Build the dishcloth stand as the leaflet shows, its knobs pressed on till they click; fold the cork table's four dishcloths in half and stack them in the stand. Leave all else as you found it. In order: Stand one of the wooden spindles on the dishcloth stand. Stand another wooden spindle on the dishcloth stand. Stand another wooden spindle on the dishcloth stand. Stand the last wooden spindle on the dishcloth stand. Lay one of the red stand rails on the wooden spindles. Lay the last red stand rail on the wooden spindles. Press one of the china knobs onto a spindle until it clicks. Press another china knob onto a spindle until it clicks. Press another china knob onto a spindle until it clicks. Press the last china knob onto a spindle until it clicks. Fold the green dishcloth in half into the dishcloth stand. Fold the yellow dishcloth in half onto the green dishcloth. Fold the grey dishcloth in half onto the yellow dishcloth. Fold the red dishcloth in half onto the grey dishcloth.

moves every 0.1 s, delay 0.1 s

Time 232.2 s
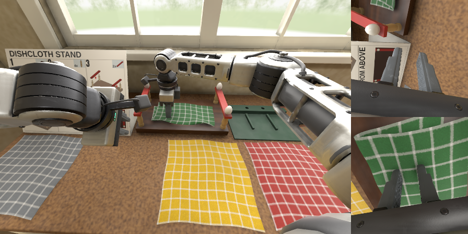C543 R492597357500600501504499600024e554537321 L465570314503582557497557418024e393524264 E482542

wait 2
R500503498499499500500
R499502497499498500500
R499502495500497500500
R498502494500497500500
R498502494500497500500
R498502494500497500500
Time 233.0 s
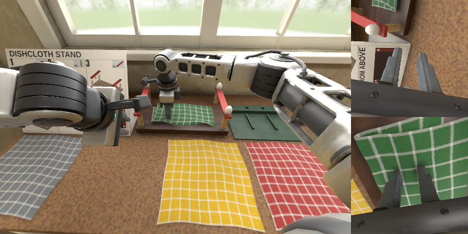C543 R491596355500600500500500600024e555537321 L465570314503582557497557418024e393524264 E482542

hold
hold
hold
R501502501
R501502503
R502502505
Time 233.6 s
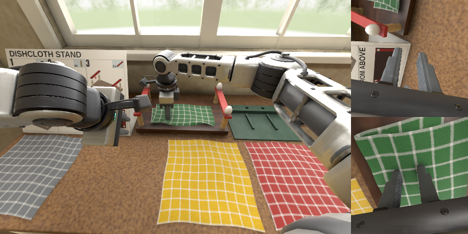C543 R491597354500600501498499600024e555538321 L465570314503582557497557418024e393524264 E482542

R502502506
R502502507
R502502506
R502502504
hold
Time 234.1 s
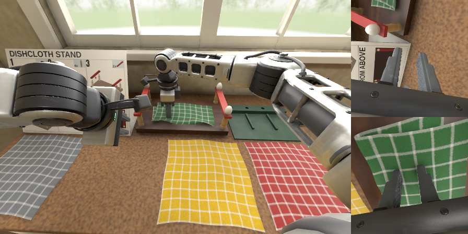C543 R492596357500600500498500600024e554538321 L465570314503582557497557418024e393524264 E482542

hold
R501497500 L498500500498501501500
R501491500 L496501499496502501500
R500484499 L493502498495503501500
R500479496500500500503 L491502498493504502504
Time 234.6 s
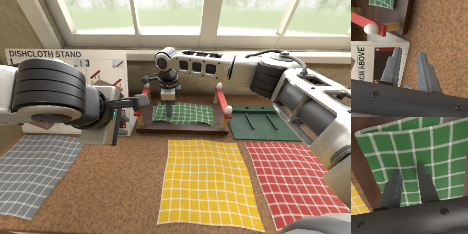C543 R492594357500600500498500600024e555536321 L463570313503584554494554416024e392523263 E482542

R502475489500502500500 L488502497491505502500
R504474483499503500500 L487502496490506502500
R504473479500503500500 L486503495489506502500
R504475476500504500504 L485503496489506503504
R502481474499506500500e510487498 L485503496489506503500
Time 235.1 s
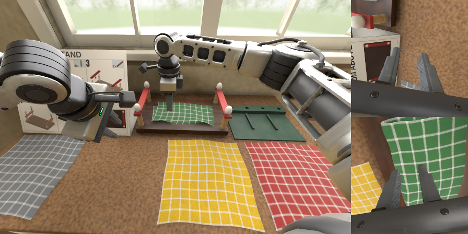C543 R493581350500600501502499600027e559531321 L457571312504592539485539409028e389523260 E482542

R499488471499508499500e508491498 L486502496489506502500
R497493468500511499500 L485502496489506502500
R496496465500512500505 L485503496489506503504
R496497465499512500500 L485503495489507503500
R496497467499512500500 L486502495489506503500
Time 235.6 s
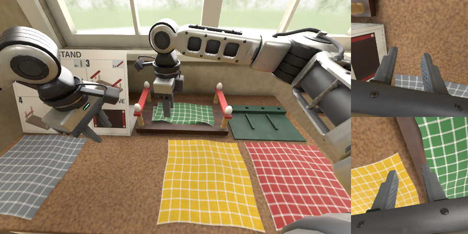C543 R493575331500600501521499598036e563527320 L448573309503599516471516406036e388524258 E482542

R496497471500510500500 L487501497490505502500
R496498475500509500500 L490501497492505502500
R497499481499507500500 L492501498495503502500
R498499487499504500500 L494501499496502501500
hold
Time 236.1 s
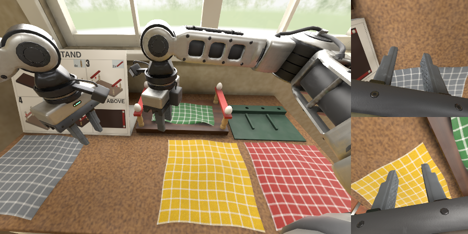C543 R491573318500600500537500593036e562527320 L442574307500600501462501407036e388524259 E482542

R500500498
R500500499500500500500
hold
hold
hold
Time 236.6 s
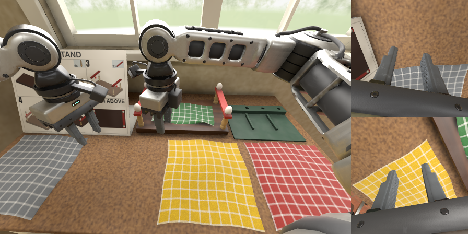C543 R491573317500600500538500593036e562527320 L442574307500600500462500408036e388524259 E482542

B500500501
B500500503
B500500505
B500500508
B500500510
B500500511
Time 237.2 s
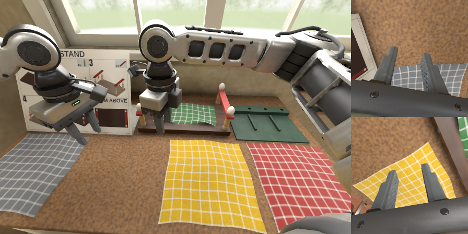C543 R491573317500600500538500593036e562527320 L442574307500600500462500408036e388524259 E482542

B500500512
B500500513
B500500515
B500500516
B500500516
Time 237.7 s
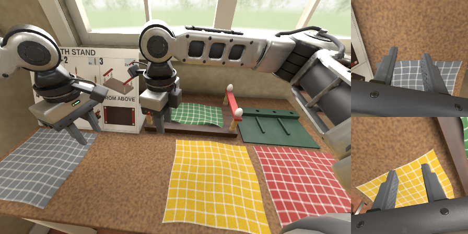C543 R491573317500600500538500593036e562527320 L442574307500600500462500408036e388524259 E482542

B500500517
B500500517
B500500517
B500500516
B500500515
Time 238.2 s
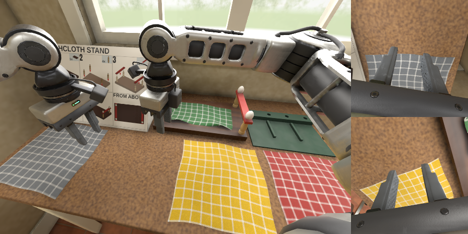C543 R491573317500600500538500593036e562527320 L442574307500600500462500408036e388524259 E482542

B500500514
B500500513
B500500512
B500500510
B500500508
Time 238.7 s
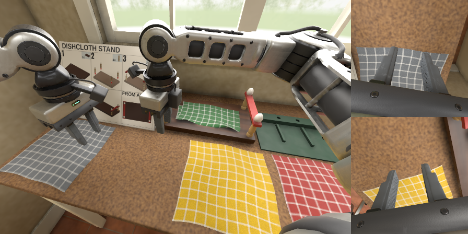C543 R491573317500600500538500593036e562527320 L442574307500600500462500408036e388524259 E482542

B500500506
B500500505
hold
hold
hold
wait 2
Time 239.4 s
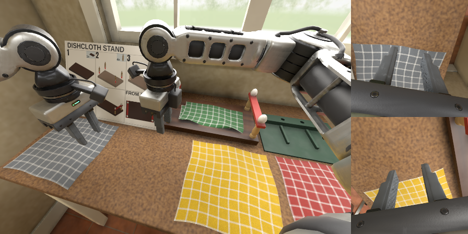C543 R491573317500600500538500593036e562527320 L442574307500600500462500408036e388524259 E482542

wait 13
B500500496
B500500485
B500500470
R501500500 B500500456
L501500501 B500500445
R501500500 B500500437
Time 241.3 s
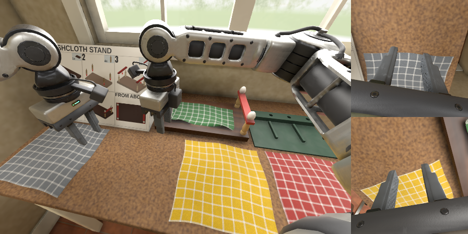C543 R491573317500600500538500593036e562527320 L442574307500600500462500408036e388524259 E482542

L501500500 B500500432
B500500430
B500500430
B500500435
B500500442
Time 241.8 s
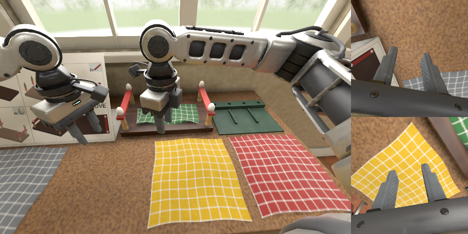C543 R491573317500600500538500593036e565527319 L442574307500600500462500408036e390524262 E482542

B500500453
B500500465
B500500479
R499500500 L499500500
L499500499
